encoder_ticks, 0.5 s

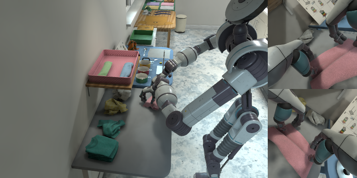R joints 20 66 -37 119 29 -58 55, 506 -351 789, -12 2 -99, 99 -5 -12, 28, tips 21 34 153, 30 82 155, 5 82 154. L joints 57 14 -79 97 13 -73 58, 577 -200 781, 0 1 -100, -92 39 0, 40, tips 21 -28 153, 30 -88 154, 6 -88 154. Torso joints 535. Base. Camera 456 1285 1892, 13 -82 -56, -99 -15 -1
2279,2796,1626,3404,2378,1388,2678,28,21,34,153,30,82,155,5,82,154,2701,2203,1150,3156,2200,1220,2713,40,21,-28,153,30,-88,154,6,-88,154,535,0,0,2048

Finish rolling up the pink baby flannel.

2280,2790,1622,3396,2380,1388,2672,28,21,33,153,30,82,155,5,82,155,2697,2200,1151,3141,2191,1238,2713,39,22,-28,153,30,-88,154,6,-88,154,535,0,0,2048
